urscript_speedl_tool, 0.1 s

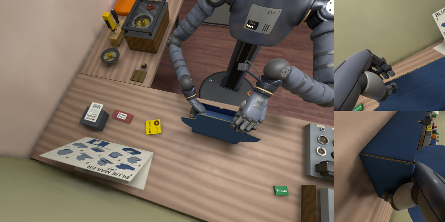R 58 895 310, -30 64 -71, 94 5 -35, 4, tips 14 38 123, 20 56 125, 3 57 124, -12 56 121, -28 56 110. L 190 629 210, -34 92 -18, 31 29 90, 15, tips 15 -33 124, 21 -62 125, 4 -64 125, -13 -64 122, -28 -65 110. Base. Camera 929, -10 91 39, 99 11 0

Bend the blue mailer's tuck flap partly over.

speedl(in_tool([0.000, 0.000, 0.000, 0.00, 0.00, 0.00]), a=5) # right
rq_move(255) # right
set_thumb([0.000, 0.000, 0.000]) # right
set_index([0.000, 0.000, 0.000]) # right
set_middle([0.000, 0.000, 0.000]) # right
set_ring([0.000, 0.000, 0.000]) # right
set_little([0.000, 0.000, 0.000]) # right
speedl(in_tool([-0.008, 0.010, 0.037, -0.11, -0.04, 0.00]), a=5) # left
rq_move(255) # left
set_thumb([0.004, -0.106, -0.037]) # left
set_index([0.000, 0.055, -0.014]) # left
set_middle([0.000, 0.033, -0.014]) # left
set_ring([0.000, 0.026, 0.000]) # left
set_little([0.000, 0.022, 0.000]) # left
set_base([0.000, 0.000, 0.00])
